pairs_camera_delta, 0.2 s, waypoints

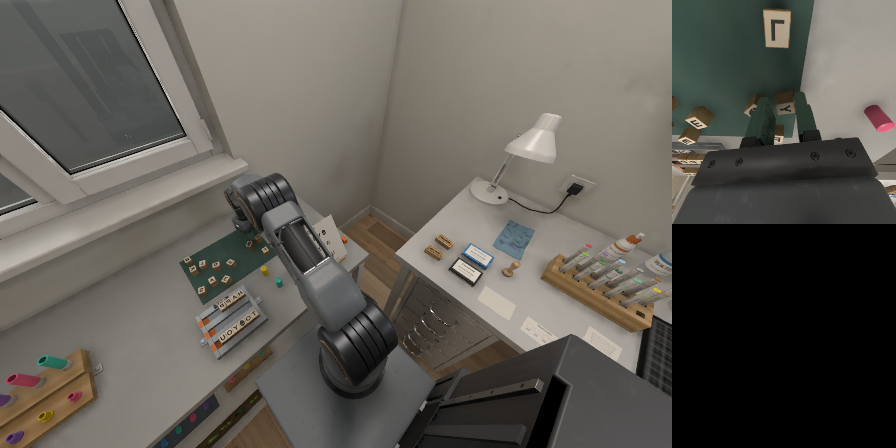R -319 33 894, 0 66 75, 56 -62 55, 27. Base. Camera 742, 0 -66 -75

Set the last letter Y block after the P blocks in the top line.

position x=+0 y=+3 z=+2 rotation rx=+0.0 ry=+0.0 rz=+0.0 | base forward=+0 left=+0 turn_left=+0.0
